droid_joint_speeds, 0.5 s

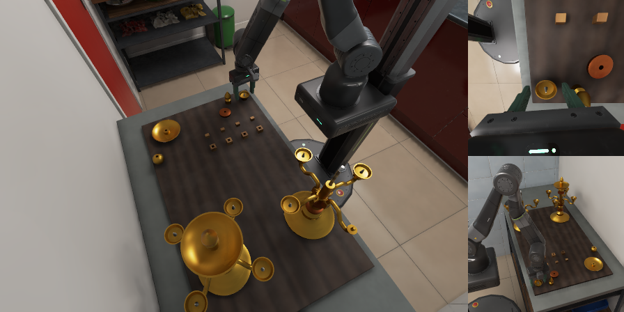R joints 22 42 112 -1 27 62, 373 -200 903, 0 0 -100, 100 10 0, 64. Torso joints 536. Base. Camera 686 476 1581, -18 -51 -84, -92 40 -4

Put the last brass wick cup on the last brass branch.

[0.00, 0.01, 0.00, 0.00, 0.00, 0.00, 0.78, 0.000, 0.000, 0.000, 0.000]
